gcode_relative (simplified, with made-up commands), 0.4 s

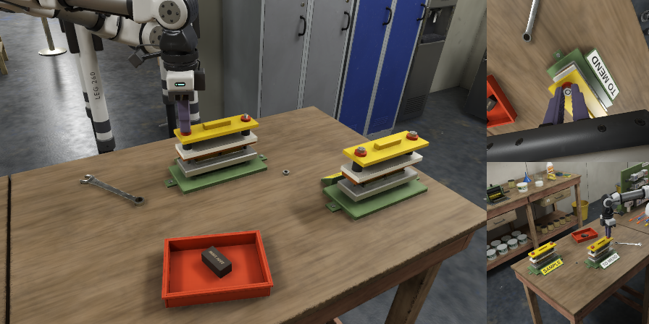R 619 -41 999, 1 -1 -100, -93 38 -1, 13. Base. Camera 1266 -254 1343, -74 40 -55, 47 88 1

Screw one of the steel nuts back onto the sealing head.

G91 G1 X-0.1 Y0.9 Z-0.1 A0.0 B0.1 C-0.2 S27.7
